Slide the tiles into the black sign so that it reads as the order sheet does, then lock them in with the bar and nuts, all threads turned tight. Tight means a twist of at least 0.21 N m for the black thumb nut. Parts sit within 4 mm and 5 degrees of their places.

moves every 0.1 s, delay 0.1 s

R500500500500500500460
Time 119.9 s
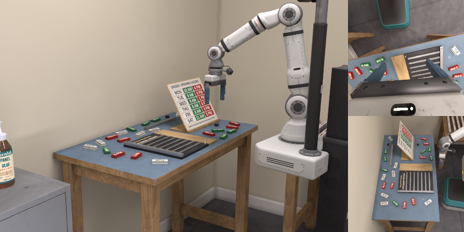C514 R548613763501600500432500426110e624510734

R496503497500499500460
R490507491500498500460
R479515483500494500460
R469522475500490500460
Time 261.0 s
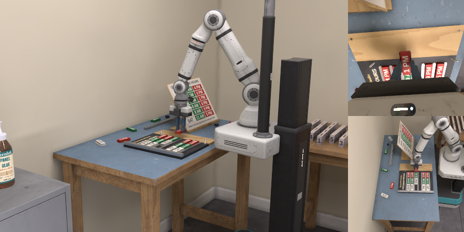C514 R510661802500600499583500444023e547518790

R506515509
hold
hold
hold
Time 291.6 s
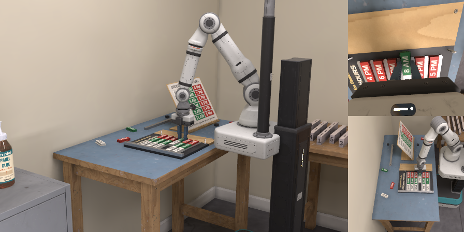C514 R510667785501600501583500444023e540521781

R495501492
hold
hold
hold
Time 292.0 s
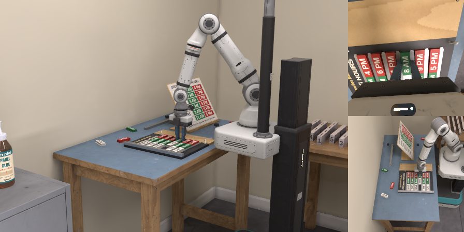C514 R508667781501600501583500444023e540521778

R500501500499500500510
R500501500499500500506
hold
hold
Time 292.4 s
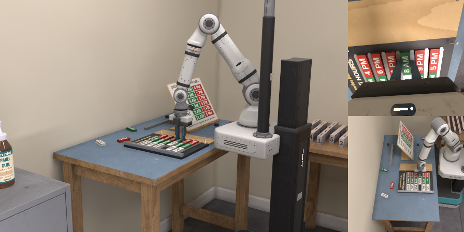C514 R508667781501600500583500444027e539521779

hold
R501500500
R502495501
R503487504
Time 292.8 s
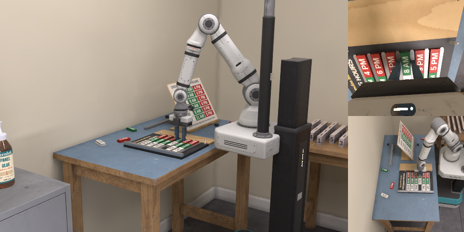C514 R508667781501600500583499444029e540521779

R511484516500506500500
R524487533500517500500
R534492548500525500500
R539495555500529500500
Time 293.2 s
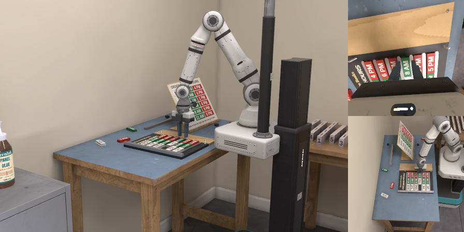C514 R512662787501600500577499436029e546517782

R542496557500531500500
R543497557500531499500
R544498556501531499500
R545499556501531499500
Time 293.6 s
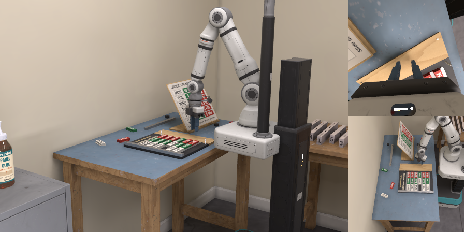C514 R531660812500600499540499408029e559514799

R546499555501531499500
R547499555501531499500
R547499555501531499500
R547500555501531499500
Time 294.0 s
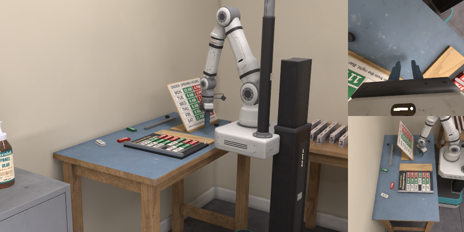C514 R547660831500600499503499400029e568514808

R547500555501531499500
R547500554501531499500
R547499554501531499500
R548499554501531500500
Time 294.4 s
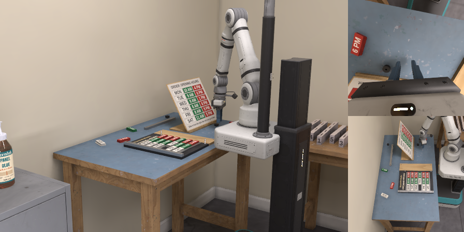C514 R568660854500600499456499410029e582516822

R545500552501529500500
R540501546501526499500
R531502537501520499500
R522503526501514499500
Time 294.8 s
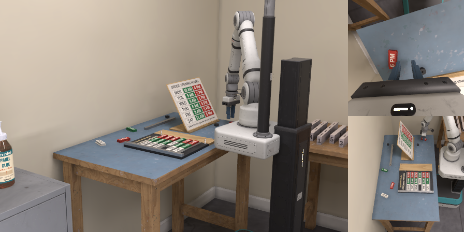C514 R584660872499600499428499431029e590519828

R513503515500508500500
R506502507
hold
R500500500501500499500
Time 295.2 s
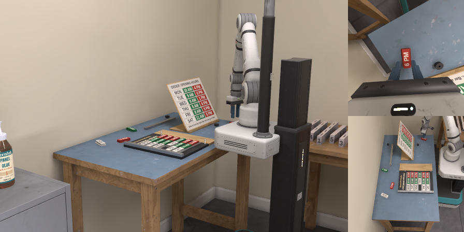C514 R591661879499600499419499442029e594522833

hold
hold
R499503500500500500511
R499507499
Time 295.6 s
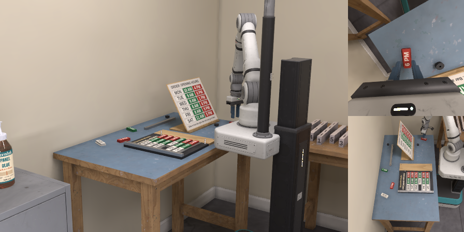C514 R591661879500600500419500442029e594522833

R499512499
R499515499
R500515499
R500512499
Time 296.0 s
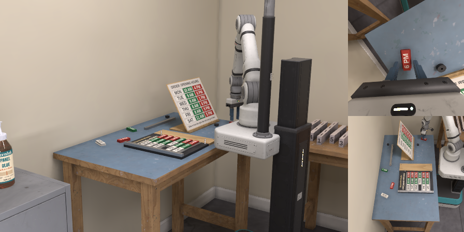C514 R590665879500600500419500442040e593524836

R500509499
R500507500
hold
hold
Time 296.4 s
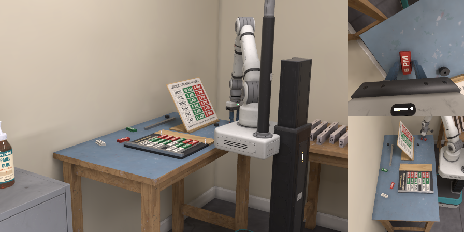C514 R590669878500600500419500442040e593527839

hold
R500500500500500500460
hold
hold
hold
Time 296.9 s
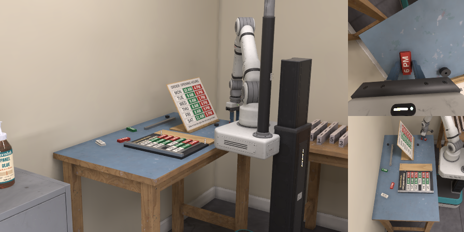C514 R590670878500600500419500442026e593527839

hold
hold
R500498500
R499491498
R495482494500498500500
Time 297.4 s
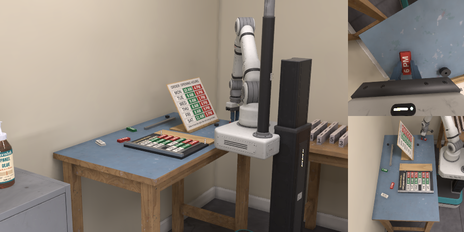C514 R590669878500600500419500442023e593526838

R483479480500489500500
R470482465500478500500
R460487454500469500500
R456489450499466500500
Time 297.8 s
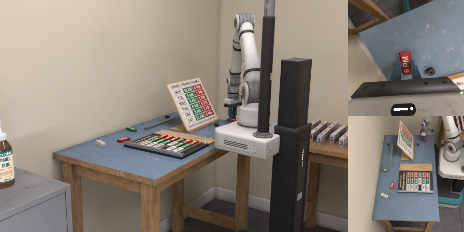C514 R584662871500600500428500430023e589521830

R455492448499465500500
R454495448499465500500
R454498448499465501500
R453500448499465501500
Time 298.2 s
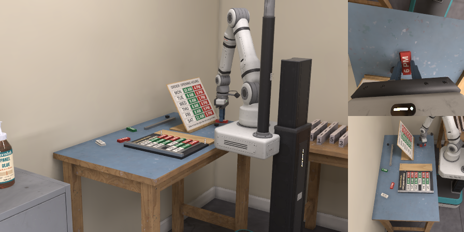C514 R563659849501600500474500403023e576514815

R453501448499465501500
R453501448499464501500
R454500448499465501500
R455499447499465501500
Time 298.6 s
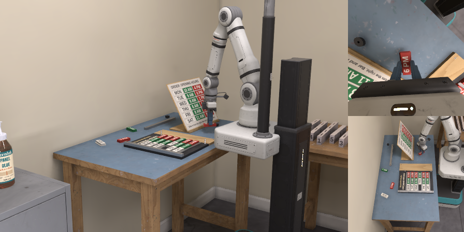C514 R545659828501600500523500403023e565513804

R455498446500465501500
R456498447500465501500
R461503452499469500500
R469510460499473500500
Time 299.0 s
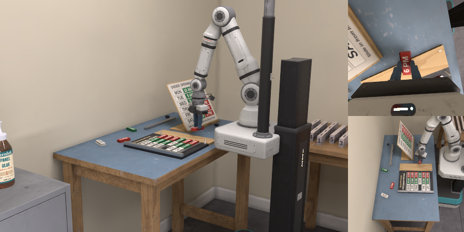C514 R527659808500600501566501425023e556514792

R479515475499480501500
R489516487499487501500
R495510495499494500500
R498504498500498500500
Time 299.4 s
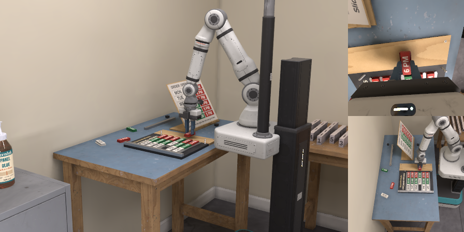C514 R520664799500600500582500443023e547518790

hold
hold
R500500501
hold
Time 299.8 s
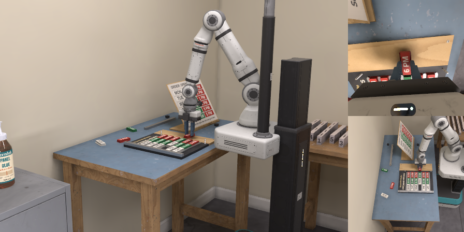C514 R520664799500600500583500444023e547518790

hold
R500503499
R499505499501500499500
R498506498
